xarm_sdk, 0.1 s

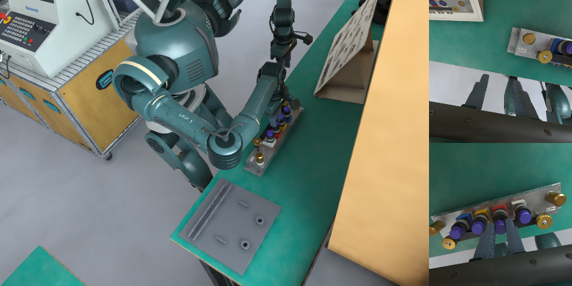R 353 19 125, 0 0 -100, -11 -99 0, 19. L 295 240 167, 0 0 -100, -11 -99 0, 40. Base. Camera 670 -676 961, -43 48 -76, 86 49 -17
right.set_servo_cartesian([352.6, 18.6, 124.7, -179.8, -0.2, -6.2])
right.set_gripper_position(146)
left.set_servo_cartesian([295.3, 239.6, 166.9, -179.8, -0.1, -6.3])
left.set_gripper_position(307)
base.move(0.0, 0.0, 0.0)

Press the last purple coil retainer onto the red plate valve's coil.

right.set_servo_cartesian([354.6, 17.6, 121.7, -179.8, -0.2, -6.2])
right.set_gripper_position(84)
base.move(0.0, 0.1, 0.0)
